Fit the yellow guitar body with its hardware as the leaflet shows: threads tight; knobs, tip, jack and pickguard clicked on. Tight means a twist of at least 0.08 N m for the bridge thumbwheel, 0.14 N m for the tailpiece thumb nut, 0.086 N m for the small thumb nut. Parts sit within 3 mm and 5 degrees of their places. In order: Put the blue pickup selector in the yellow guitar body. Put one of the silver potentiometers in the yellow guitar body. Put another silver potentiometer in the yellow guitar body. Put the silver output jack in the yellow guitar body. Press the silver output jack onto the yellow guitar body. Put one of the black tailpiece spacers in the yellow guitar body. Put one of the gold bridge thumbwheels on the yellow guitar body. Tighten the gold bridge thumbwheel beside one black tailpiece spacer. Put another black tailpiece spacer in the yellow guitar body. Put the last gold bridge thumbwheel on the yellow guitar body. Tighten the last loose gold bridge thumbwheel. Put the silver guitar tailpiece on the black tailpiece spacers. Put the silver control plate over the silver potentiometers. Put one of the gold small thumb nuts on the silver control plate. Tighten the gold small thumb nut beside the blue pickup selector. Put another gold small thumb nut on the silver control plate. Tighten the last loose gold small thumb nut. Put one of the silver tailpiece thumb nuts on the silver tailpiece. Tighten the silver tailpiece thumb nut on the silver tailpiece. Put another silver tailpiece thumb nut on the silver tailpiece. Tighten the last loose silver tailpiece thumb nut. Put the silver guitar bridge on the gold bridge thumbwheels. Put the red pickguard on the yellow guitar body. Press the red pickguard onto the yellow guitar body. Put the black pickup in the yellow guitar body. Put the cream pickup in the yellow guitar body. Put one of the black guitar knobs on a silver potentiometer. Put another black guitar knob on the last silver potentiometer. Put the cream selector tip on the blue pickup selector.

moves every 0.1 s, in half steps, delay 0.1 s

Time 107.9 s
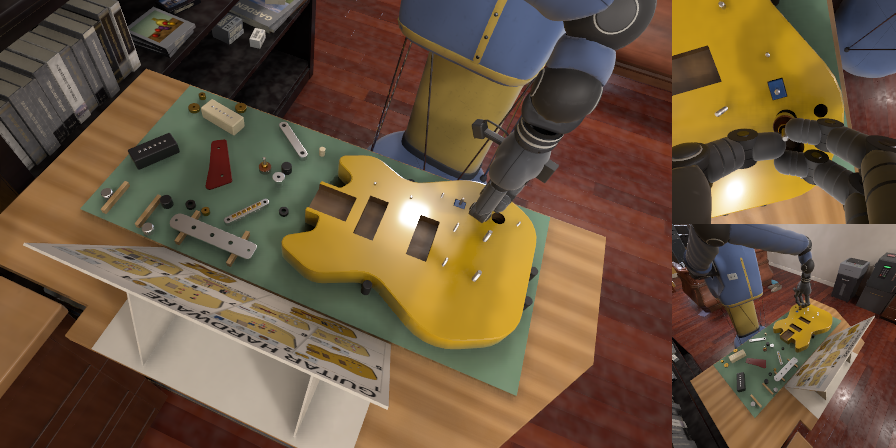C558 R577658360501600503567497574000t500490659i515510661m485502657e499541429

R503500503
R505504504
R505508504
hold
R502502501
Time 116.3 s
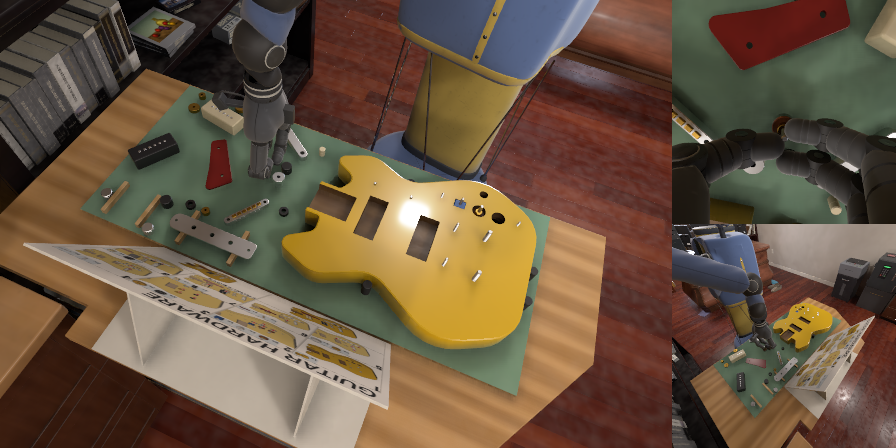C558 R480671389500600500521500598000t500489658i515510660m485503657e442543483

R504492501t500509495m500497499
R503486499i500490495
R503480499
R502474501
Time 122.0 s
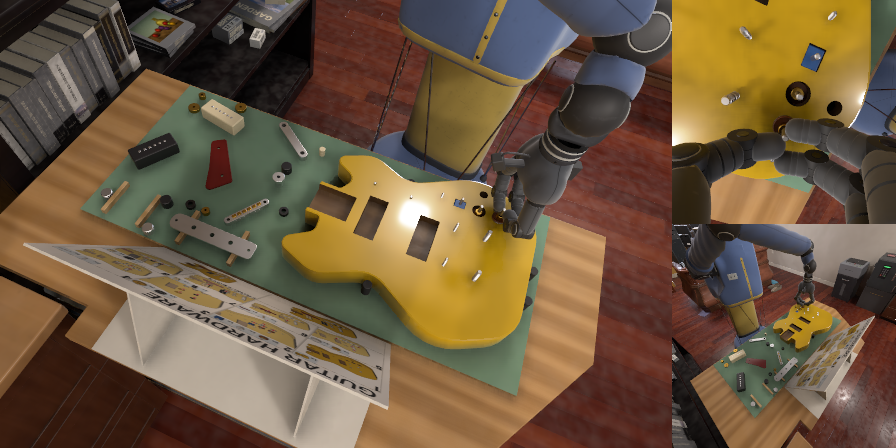C558 R586662358498600503510497599000t500490659i515510660m485502657e510539425

R501508503
R501508503
R502508501
R502508501e501506496
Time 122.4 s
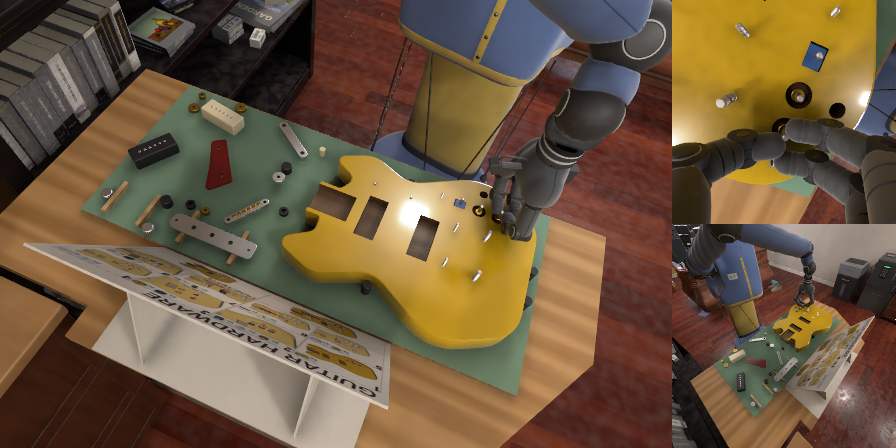C558 R586664358498600503510497599000t500490659i515511660m485502657e510540424

R501508503e501504498
hold
R502498501
hold
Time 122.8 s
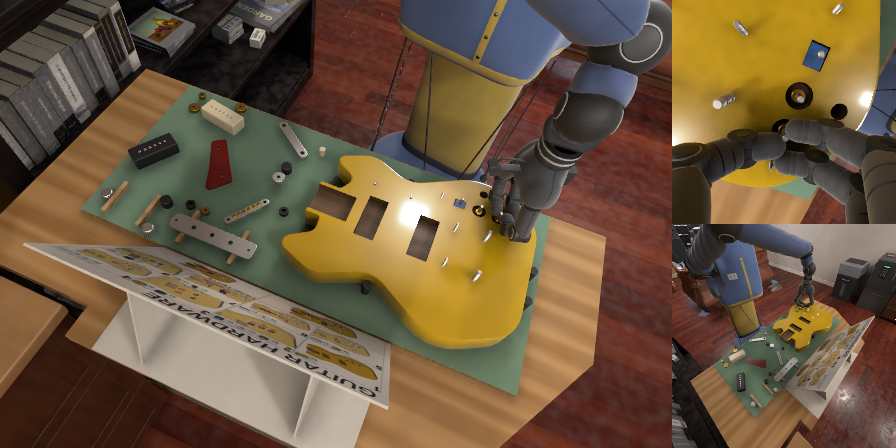C558 R586665358498600503509497600000t500490659i515511660m485502657e510540424

hold
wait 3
Rt500504498i500493497
R501498503500498500500t500501500i500499500m500499500
Rt500498500i500502500m500502500
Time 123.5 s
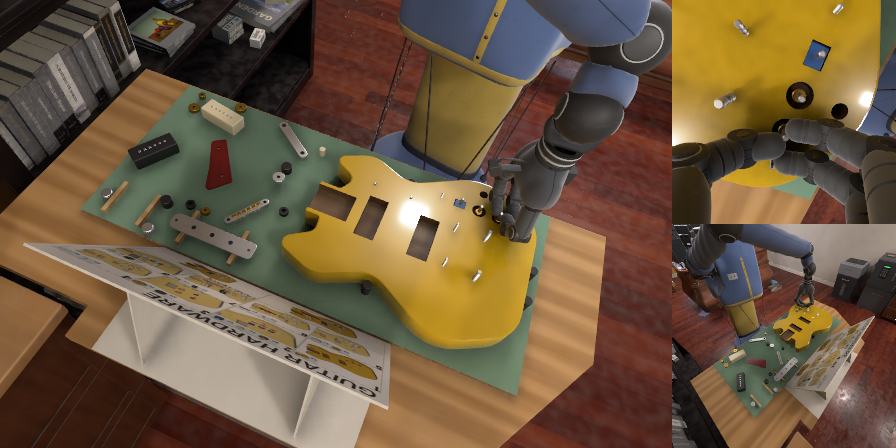C558 R586665358498600503509497600000t500490659i515510661m485502657e510540424

R502496501500502500500t500497500i500503500m500503500
R502492501t500496500i500505500m500504500
R502488501t500492500i500508500m500511501
R501478503t500487501i500513500m500518502
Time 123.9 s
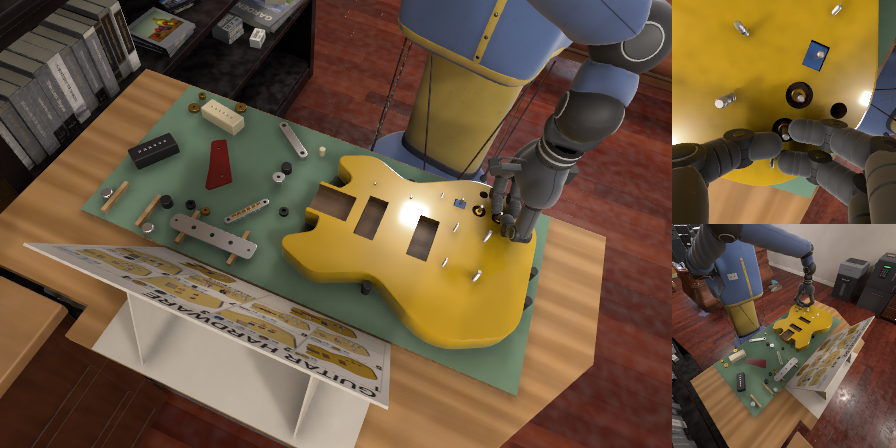C558 R586664358499600503510497599002t500486659i515514661m485506657e510540424

R499466502500498500500t500489500i500509499m500516502
R485458505500492500500
R467458510501482498500t500498499i500501500
R433470517501470498500
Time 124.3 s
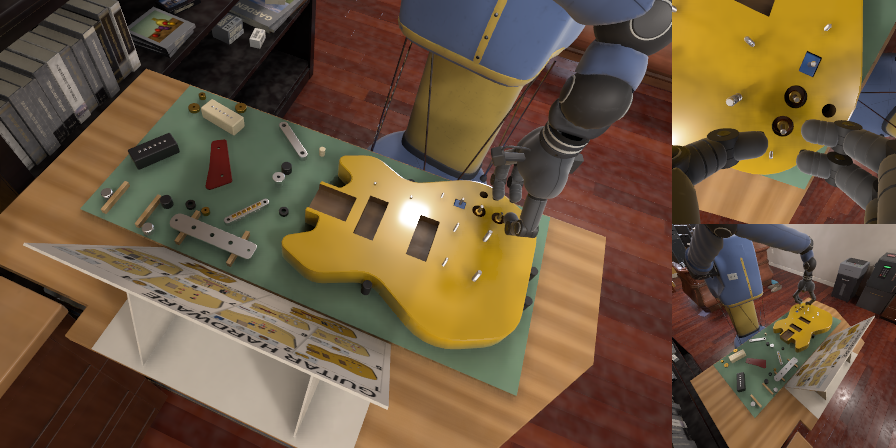C558 R584658359498600503506497600027t500474659i515524660m485523660e510536427

R401482522501458498500m500501500
R384492527499450497500
R380496528499448497500
R382498528500448500500e434476560
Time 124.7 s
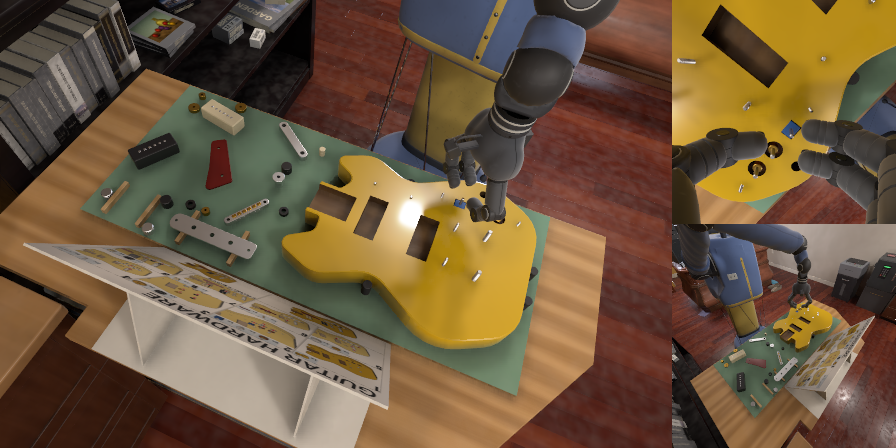C558 R563654363500600502474498597028t500474658i515524660m485524660e496531437

R384498527500450500500e441474560
R384496527500450500500e443478560
R380498528500448500500e442484562
R380500528500448500500e446486562
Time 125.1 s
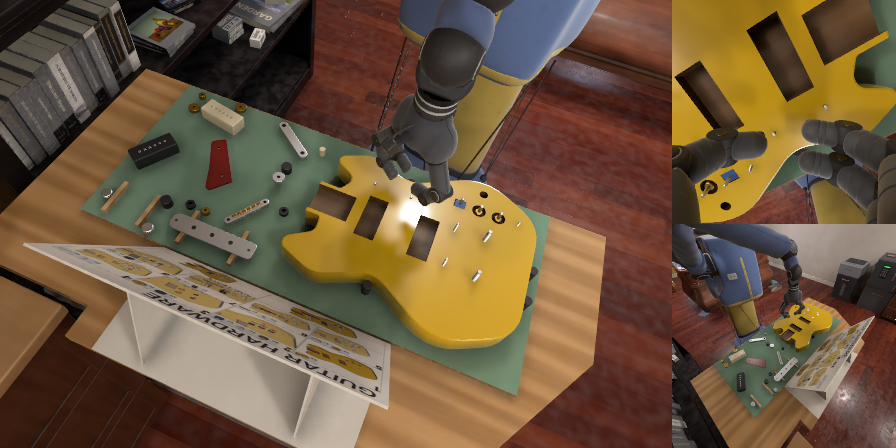C558 R538654369500600502440499580028t500474659i515524660m485524660e482525451

R383496527500448500500e452486559
R383496527500448500500e454488558
R383498527500448500500e459490558
R384500527498448499500e443512554
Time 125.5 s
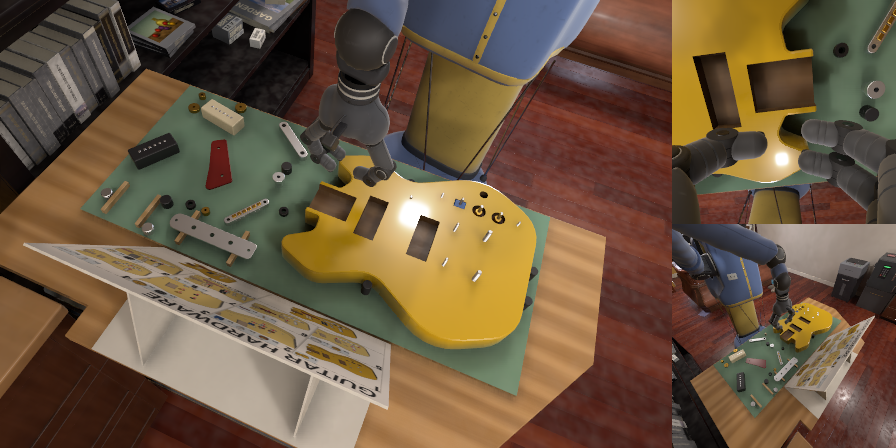C558 R515655374500600501417500556028t500474659i515524660m485524660e471522465

R387506526497448501500e423542551
R398528524499450502500e423558537
R421552519499456502500e436564518
R456554510499470502500e451564502
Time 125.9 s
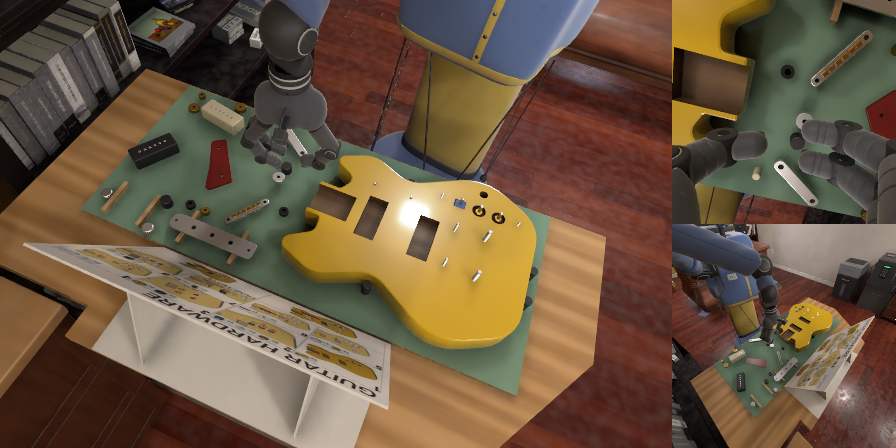C558 R489659380501600500402501518028t500474659i515524660m485524660e457528476

R488542504499484502500e471550492
R502524501
hold
hold
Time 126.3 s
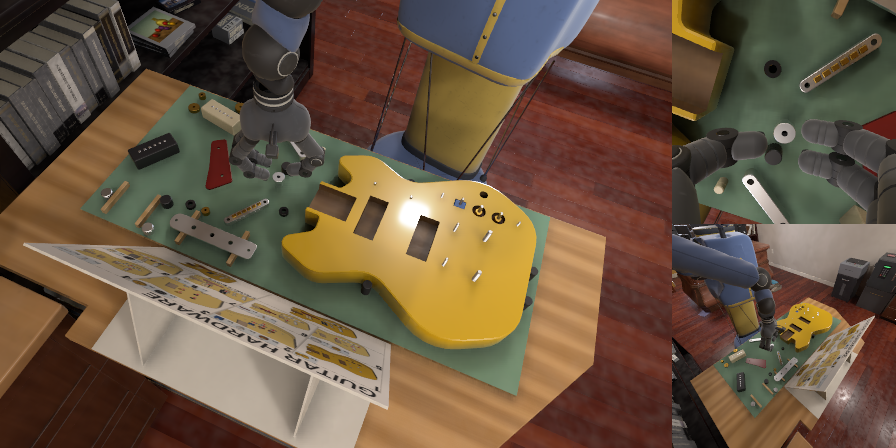C558 R485667380501600500400501507028t500474659i515524660m485524660e450537476

hold
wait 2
R504498499
hold
R504496499
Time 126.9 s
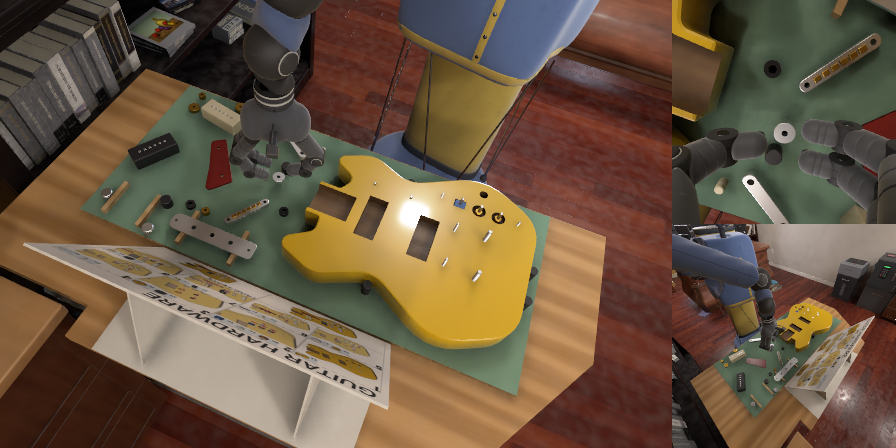C558 R485667380501600500400501507028t500474659i515524660m485524660e450537476

hold
hold
hold
R504512501
R504524499
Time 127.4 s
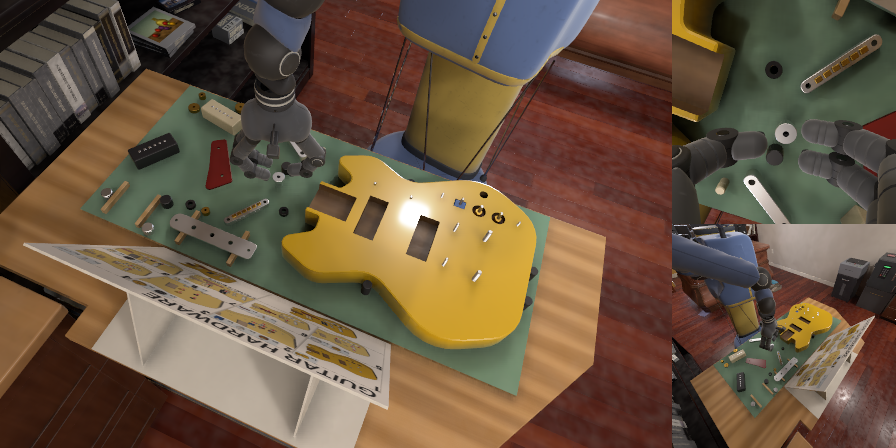C558 R485667380501600500400501507028t500474659i515524660m485524660e450537476

R503530499502498501500
R503526499
R504516501
hold
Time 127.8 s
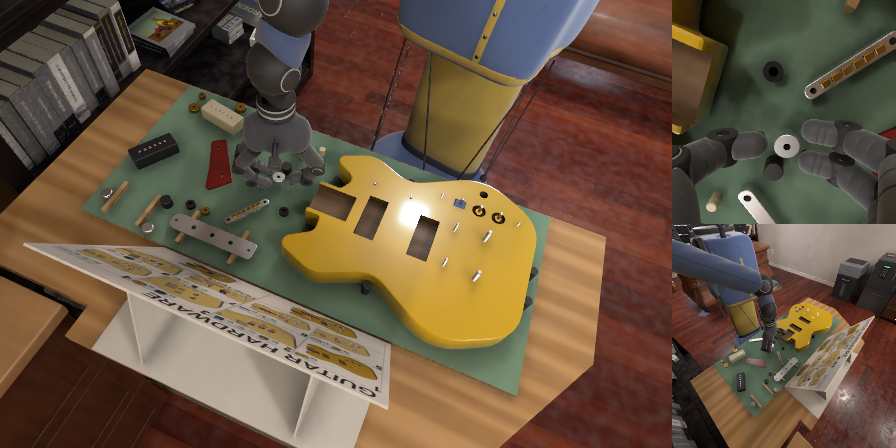C558 R485673380500600501400500506028t500474659i515524660m485524660e450540473

hold
hold
hold
Rt500505500i500495500m500495500
hold
